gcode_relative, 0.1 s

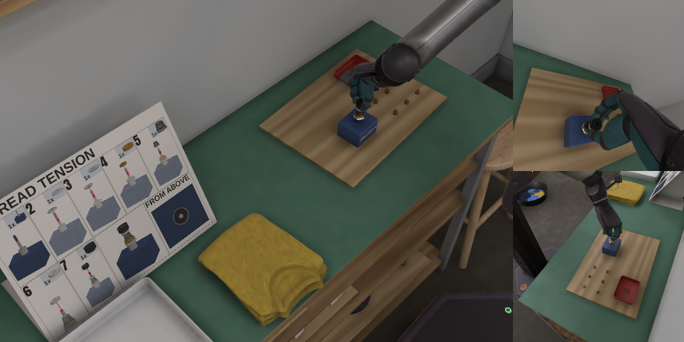R 550 18 113, 0 1 -100, 86 -51 -1, 15, tips 15 30 124, 23 61 125, 6 60 125, -10 42 56, -22 42 51. Base. Camera -57 991 1186, 45 -46 -76, -72 -69 0

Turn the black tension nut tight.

G91 G1 X0.3 Y0.3 Z0.2 A-0.1 B0.0 C-11.4 S0.9
M100 (ring) 0.4 1.7 -1.0
